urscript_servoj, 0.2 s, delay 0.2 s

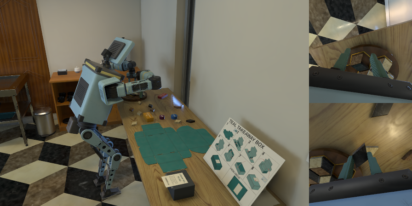R joints 122 20 -94 110 -85 87 -54, 415 -30 74, -1 0 -100, -60 -80 0, 35. L joints 111 55 -77 111 90 -100 -79, 472 278 90, -1 1 -100, 72 -69 -1, 52. Torso joints 411. Base. Camera -517 -1827 880, 47 79 -40, 86 -51 0
servoj([2.1372, 0.3480, -1.6326, 1.9153, -1.4756, 1.5113, -0.9394]) # right
rq_move(175) # right
servoj([1.9317, 0.9628, -1.3434, 1.9347, 1.5731, -1.7410, -1.3701]) # left
rq_move(135) # left
set_torso([0.411])
set_base([0.000, 0.000, 0.0000])

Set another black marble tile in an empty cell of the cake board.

servoj([2.1163, 0.1315, -1.6125, 1.7896, -1.4821, 1.5173, -1.1530]) # right
rq_move(197) # right
servoj([1.9298, 0.9727, -1.3544, 1.9134, 1.5639, -1.7287, -1.5636]) # left
